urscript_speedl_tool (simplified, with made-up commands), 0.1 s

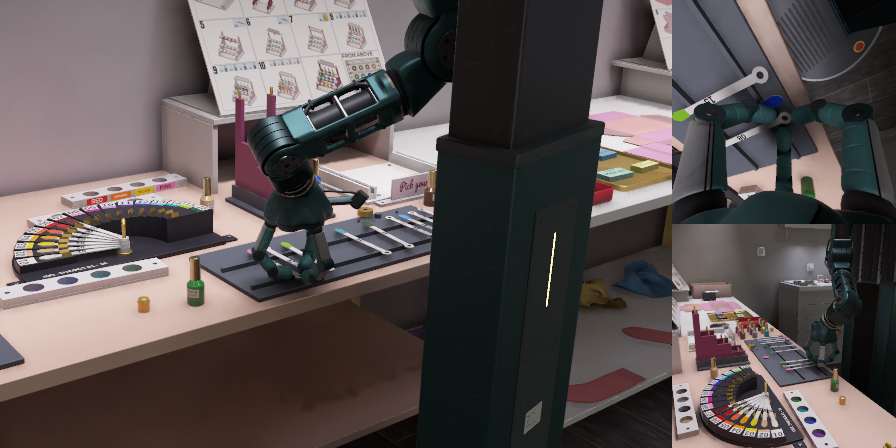R -35 548 1309, 4 100 9, -33 9 -94, 20, tips 0 -19 136, 16 9 136, -16 9 136. Base. Camera 564, 1 33 94, 100 -4 0

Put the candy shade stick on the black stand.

speedl(in_tool([0.000, 0.001, 0.003, 0.00, 0.00, 0.00]), a=5)
rq_move(220)
set_thumb([0.000, 0.000, 0.000])
set_index([0.000, 0.000, 0.000])
set_middle([0.000, 0.000, 0.000])
set_base([0.000, 0.000, 0.00])
